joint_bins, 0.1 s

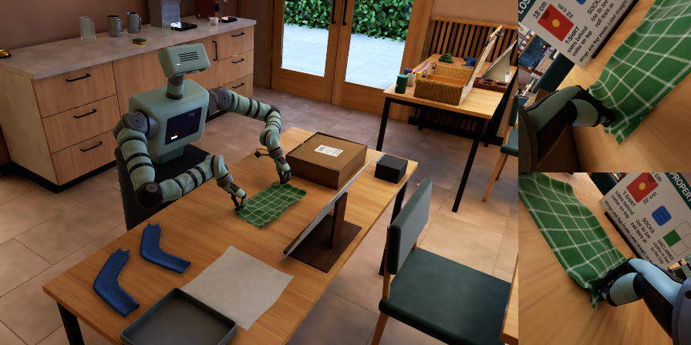R joints 69 40 -68 120 60 -103 109, 474 -30 14, 0 0 -100, 97 24 0, 0, tips 12 42 100, 18 42 104, 4 36 103. L joints 36 66 -34 128 61 -89 85, 484 246 14, -2 0 -100, -100 4 2, 0, tips 11 -44 103, 18 -38 104, 3 -39 104. Torso joints 144. Base. Camera 1395 -1038 968, -55 67 -50, 77 64 2

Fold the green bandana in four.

130 129 130 130 132 125 129 0 128 128 128 128 128 128 128 128 128 129 130 130 130 129 127 129 0 128 128 128 128 128 128 128 128 128 128 128 128 128
